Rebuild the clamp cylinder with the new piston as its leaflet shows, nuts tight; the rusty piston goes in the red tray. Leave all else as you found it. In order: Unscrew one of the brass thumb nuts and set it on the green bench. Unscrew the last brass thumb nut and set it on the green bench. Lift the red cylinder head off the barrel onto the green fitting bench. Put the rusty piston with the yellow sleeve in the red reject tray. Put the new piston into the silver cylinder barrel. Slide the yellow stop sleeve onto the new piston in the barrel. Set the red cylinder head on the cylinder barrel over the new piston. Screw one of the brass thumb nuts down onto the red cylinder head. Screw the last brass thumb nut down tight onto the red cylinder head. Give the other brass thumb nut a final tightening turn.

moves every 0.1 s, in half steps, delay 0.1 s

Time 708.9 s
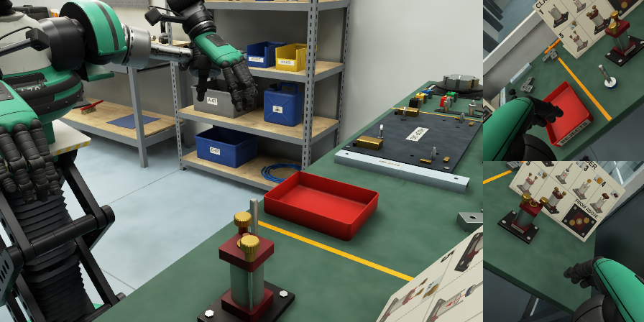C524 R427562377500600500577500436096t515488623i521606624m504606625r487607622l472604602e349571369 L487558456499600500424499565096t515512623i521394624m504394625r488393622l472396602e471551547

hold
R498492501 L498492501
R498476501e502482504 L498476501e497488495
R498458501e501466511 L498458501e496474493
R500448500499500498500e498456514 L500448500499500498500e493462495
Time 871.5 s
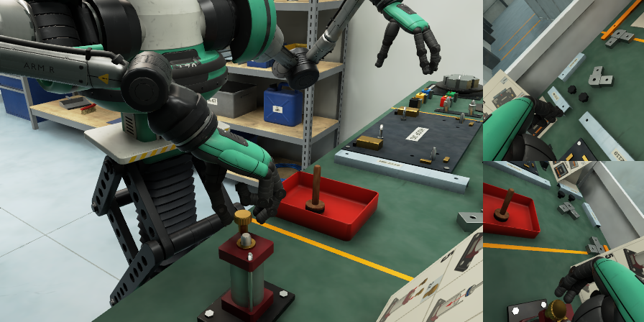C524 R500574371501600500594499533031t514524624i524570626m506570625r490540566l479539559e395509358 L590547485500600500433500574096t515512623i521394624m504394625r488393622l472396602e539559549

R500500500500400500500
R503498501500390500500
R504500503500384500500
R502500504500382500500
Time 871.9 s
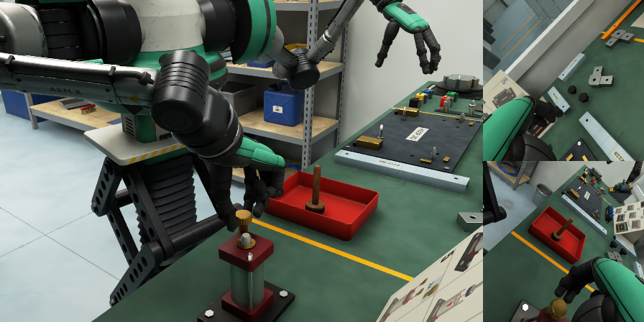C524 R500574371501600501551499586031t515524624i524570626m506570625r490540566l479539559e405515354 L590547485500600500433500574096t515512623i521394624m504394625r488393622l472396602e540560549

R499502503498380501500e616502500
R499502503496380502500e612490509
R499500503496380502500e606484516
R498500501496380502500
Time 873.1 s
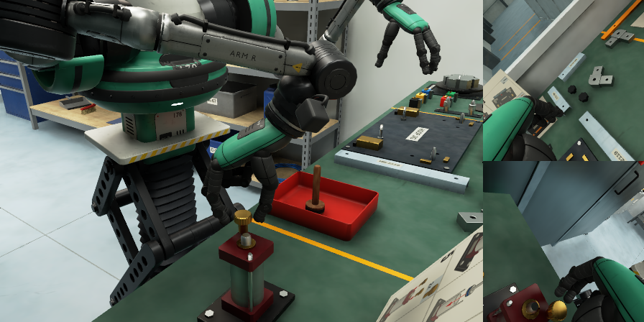C524 R500575372500600501401500510031t515524624i524570626m506570625r490540566l479539559e447507360 L590547485500600500433500574096t515512623i521394624m504394625r488393622l472396602e539560549

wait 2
Rt500504500i500494500m500495500
hold
R500500500500502500500t500504500i500494500m500495500
Rt500504500i500494500m500495500
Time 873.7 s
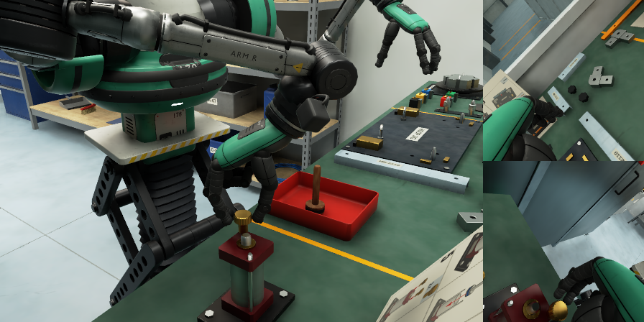C524 R500575372500600500401500510024t515527624i524566626m506566625r490540566l479539559e447507360 L590547485500600500433500574096t515512623i521394624m504394625r488393622l472396602e539560549

R500500500500504500500t500499500i500494500m500495500
R498500501500506500500i500498499m500495500
R500500500500514500500t501504499i499497499m500499499
R500500500502528499500t501510498i499496498m500498498r500500498l500501498
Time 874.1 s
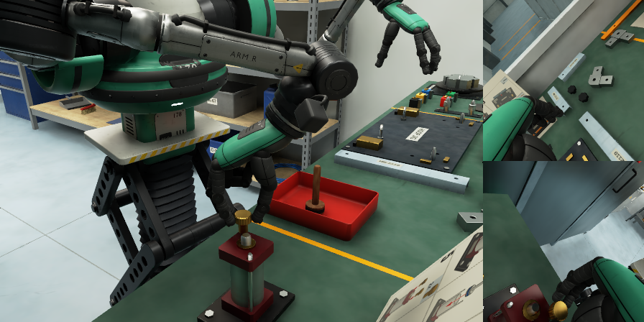C524 R500575372500600500401500513021t514526624i524562626m506562626r490540566l479539559e447507360 L590547485500600500433500574096t515512623i521394624m504394625r488393622l472396602e539560549

R502500499502564499500t502513497i499494498m500497498r500500497l501500497e482508491
R499500498500598500500t502511498r500500497l501501497
R499500498500616500500r500500497l501501498e450506480
R497500499500620500500i499493498m499495498r500500497l501500498
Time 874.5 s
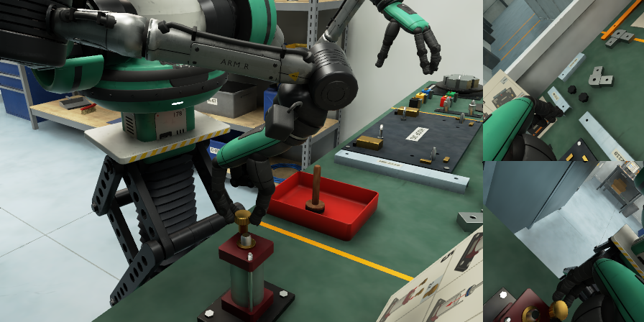C524 R500575372500600500414500551018t514529624i524562626m507562625r490540563l479539557e443509359 L590547485500600500433500574096t515512623i521394624m504394625r488393622l472396602e539559549

R499500498502620499500t503511497m499494498r500500497l500500498e420502478
R499500498502620499500r500500497l500500498
R499500498502620499500m500495498l500500498e396498485
R497500499502620499500i498492498r500501497l500501498
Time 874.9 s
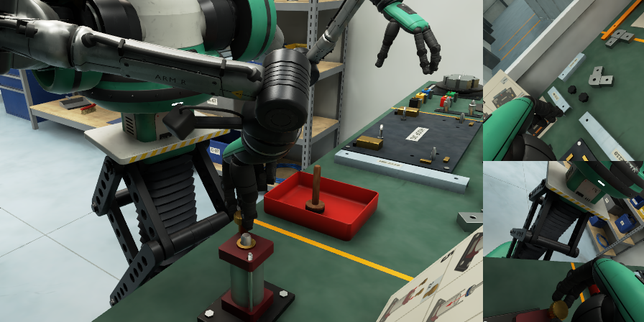C524 R500575372500600500479500598017t514529624i525562626m506562625r490540560l479540554e428509355 L590547485500600500433500574096t515512623i521394624m504394625r488393622l472396602e539559549

R497500499499620498500e390490504
R497500499499620498500
R497498499501612497500r499501499l500501499e408482517
R499500498501604497500
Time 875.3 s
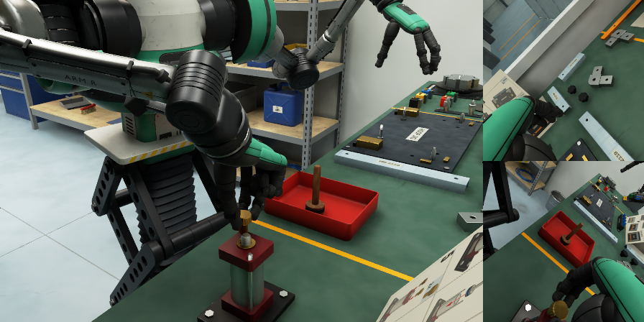C524 R500575372499600499559501581018t514530624i524562626m506562625r490541557l479541552e408508355 L590547485500600500433500574096t515512623i521394624m504394625r488393622l472396602e539560549

R499500498499594498500
R498500501500584500500r500502499e470464517
R498500501500574500500e481474512
R498500501500572500500e487498504
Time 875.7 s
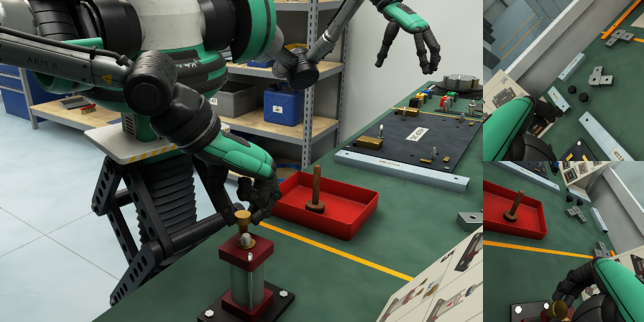C524 R500575372500600500596500527018t515530624i524562626m506562625r490542556l478542551e397503358 L590547485500600500433500574096t515512623i521394624m504394625r488393622l472396602e539560549

R496500502500576500500e489524496
R498500501498580501500e508538489
R497500499498590501500e526532485
R498500501498604501500
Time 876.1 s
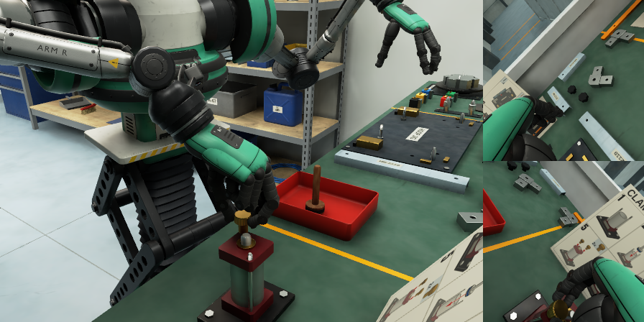C524 R500575372499600501597501475018t514530624i524562626m506563625r490543556l478542551e396505358 L590547485500600500433500574096t515512623i521394624m504394625r488393622l472396602e539559549

R498500501498616501500
R500500500498620501500
R500500500499620503500e633482498
R498500501499620503500e632480510
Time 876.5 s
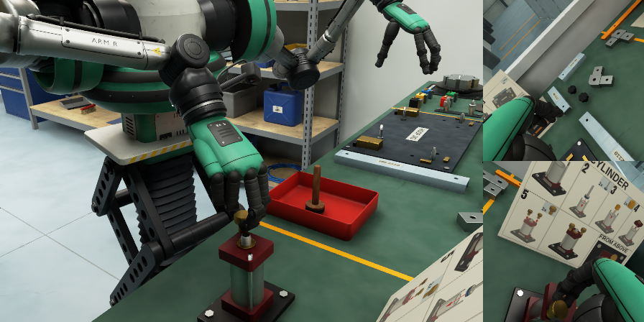C524 R500575372501600501553501415018t515529624i524562626m506562625r490543556l478542551e411506355 L590547485500600500433500574096t515512623i521394624m504394625r488393622l472396602e539560549

R498500501497620504500
R499502503500620504500e610478528
R499502503502620504500e595460538
R499500503499620503500e583448546
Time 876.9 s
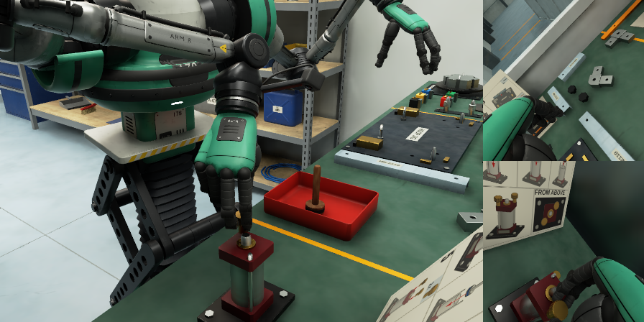C524 R500575372501600501472501404018t515529624i524561626m506562625r490543556l478542551e435503357 L590547485500600500433500574096t515512623i521394624m504394625r488393622l472396602e539559549

R499500503499598503500e558466536
R501500502501554502500
R500500500503518501500
hold
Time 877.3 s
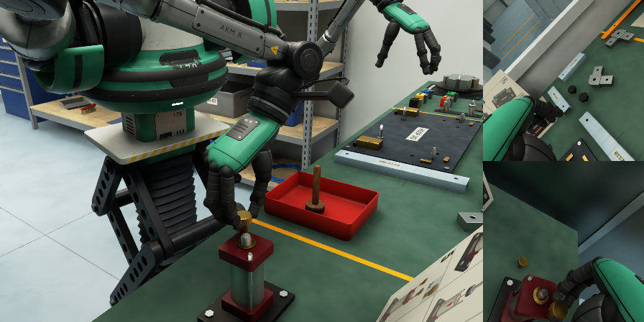C524 R500575372500600500420500440018t514529624i524562626m506562625r490543556l478542551e446495364 L590547485500600500433500574096t515512623i521394624m504394625r488393622l472396602e539560549

hold
R501500502500494500500t502509498i499494498m500496499
R501498502500490500500t501503499i499498499m500499499
R501498502500478500500t500499500i500501500m500501500
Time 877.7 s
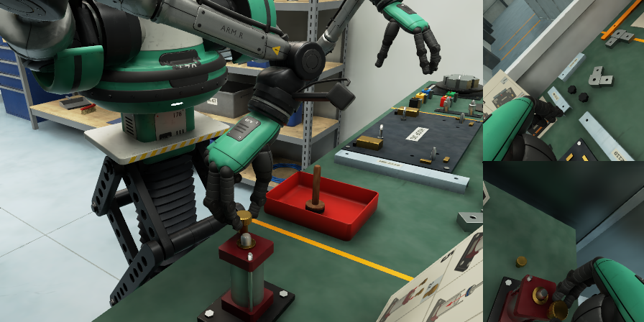C524 R500575372500600500420500440018t515529624i524562626m506562625r490543556l478542551e447496364 L590547485500600500433500574096t515512623i521394624m504394625r488393622l472396602e539560549

R500496500500462500500t500498500
R500496500500430500500t499498500i500501500m500502500e471478496
R500496500499402498500t499498500i500501500m500502500
R498498501497386499500t500495500i500505500m500506500r500499501l500500501e434474488
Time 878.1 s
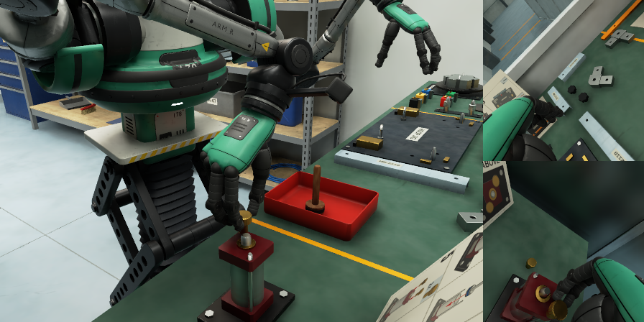C524 R500575372500600501439500421022t515527624i524564626m506564625r490543556l478542551e444494363 L590547485500600500433500574096t515512623i521394624m504394625r488393622l472396602e539560549

R498500501497382499500t500497500i500506499r500498504l501498503
R500498500499382498500t501499500r500499503l500499503e399496481
R500498500500382500500i499502500r500499506l500498505
R497498499500382500500l500499503e368548477
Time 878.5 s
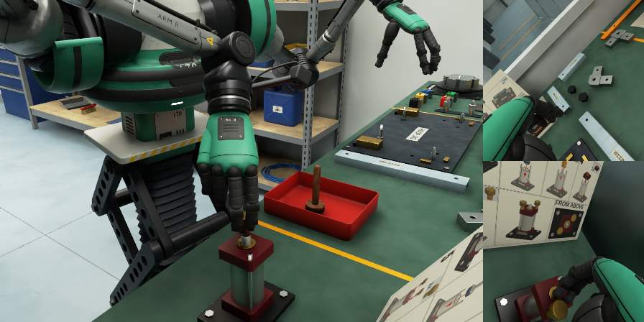C524 R500575372499600500515500401031t514524624i524569625m506570625r490542559l478540554e428490360 L590547485500600500433500574096t515512623i521394624m504394625r488393622l472396602e539559549

R497500499499382498500l500500503e363574481
R496500497501388497500r500500502l501500502
R498500496501396497500r500500502
R499500498501406497500
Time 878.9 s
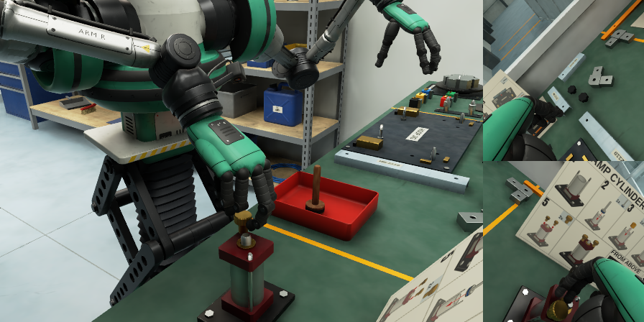C524 R500575372499600500582501443031t515524624i523570626m506570625r490541564l478540558e403500357 L589547485500600500433500574096t515512623i521394624m504394625r488393622l472396602e539559549

R501498497501414497500r500499501l500500501
R501498497502420499500r500499501
R502500495502422499500e497530495
R500500496502420499500e507554487
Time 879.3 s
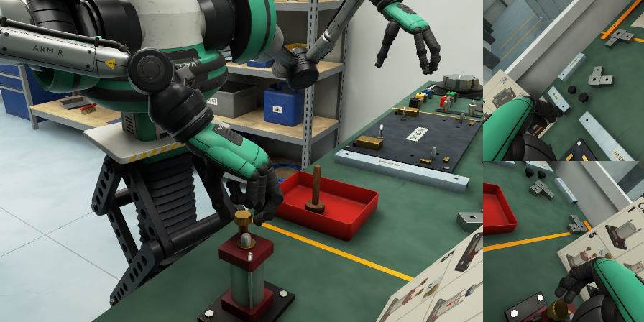C524 R500575372499600499600501502031t515524624i523570626m506570625r490540566l479539559e395504358 L590547485500600500433500574096t515512623i521394624m504394625r488393622l472396602e539559549

R498500496502416499500e519560484
R499498498502404499500
R500502500500392500500
R503498501500382500500
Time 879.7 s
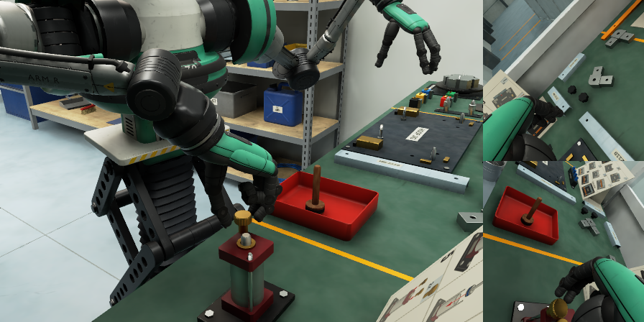C524 R499575372500600499582501557031t515524624i523570626m506570625r490540566l478539559e399514356 L589547485500600500433500574096t515512623i521394624m504394625r488393622l472396602e540560549

R501500502501380502500
R501500502501380502500e614506495
R501500502501380502500
R501498502500380500500e608492511
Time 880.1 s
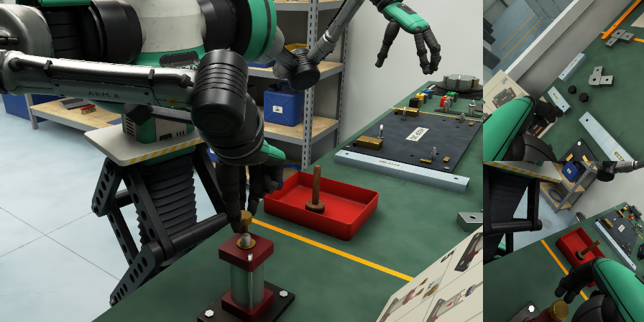C524 R500575372501600500514500599031t515524624i523570626m506570625r490540566l478539559e417517353 L590547485500600500433500574096t515512623i521394624m504394625r488393622l472396602e540560549

R501502502498382501500e600486517
R500500500496382502500
R500500500496380502500e577476524
R500504500496380502500e562466525
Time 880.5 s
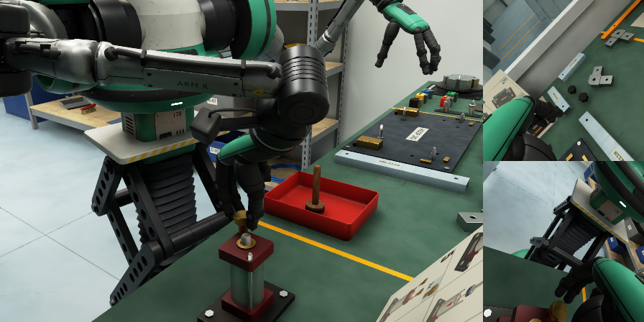C524 R500574372502600501437500578031t515524624i523570626m506570625r490540566l478539559e436515356 L590547485500600500433500574096t515512623i521394624m504394625r488393622l472396602e539559549

R500502500496384502500e551450526
R500500500496418502500e532458520
R499498498497462504500
hold
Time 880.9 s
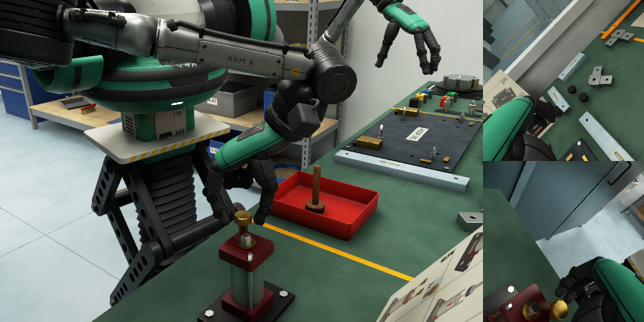C524 R500575372501600501401500514031t515524624i523570626m506570625r490540566l478539559e446508360 L590547485500600500433500574096t515512623i521394624m504394625r488393622l472396602e539560549

hold
hold
Rt500503501i500494500m500496500
Rt500504501m500495500
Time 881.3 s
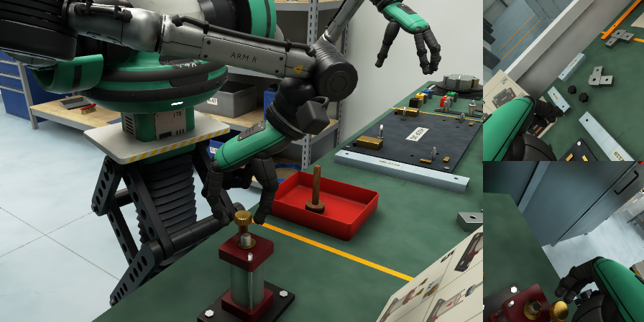C524 R500575372499600501401499511031t515524624i523570626m506570625r490540566l478539559e447507360 L590547485500600500433500574096t515512623i521394624m504394625r488393622l472396602e539559549

Rt500504500i500493499m500495500
R500500500499502498500t500506500i500493500m500495500
Rt500501500i500494500m500495500
R500500500500506500500i500500499m500495500
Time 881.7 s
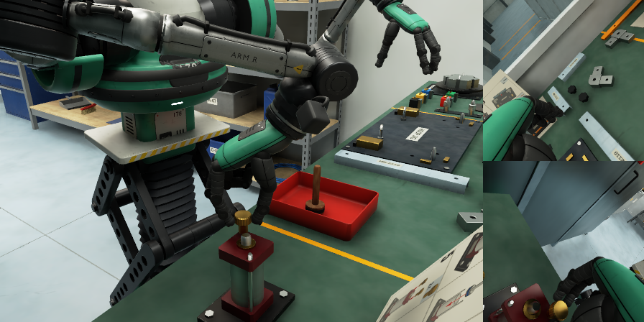C524 R500575372500600500401500511020t515528625i524563626m506564625r490540566l478539559e447507360 L590547485500600500433500574096t515512623i521394624m504394625r488393622l472396602e539559549

R500500500500516500500t500505498i500496498m500499499
R500500500500530500500t501511497i499495498m500498498r500500499l500500499
R500500500502564499500t501512497i499494499m500497498r500500497l501500497e479508490
R499500498502596499500
